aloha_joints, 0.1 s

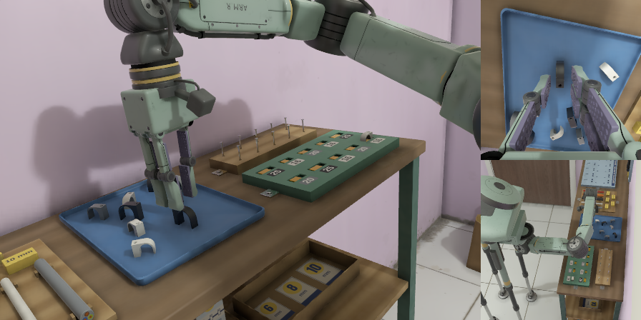R joints 21 108 -76 107 -68 97 -99, 587 265 61, 0 0 -100, -16 99 0, 28. Torso joints 557. Base. Camera 150 525 268, 71 -62 -33, -68 -72 -13
[0.369, 1.889, -1.322, 1.874, -1.185, 1.698, -1.733, 0.23, 0.557, 0.000, 0.000, 0.000]

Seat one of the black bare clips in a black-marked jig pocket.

[0.373, 1.881, -1.331, 1.887, -1.195, 1.689, -1.728, 0.23, 0.557, 0.000, 0.000, 0.000]
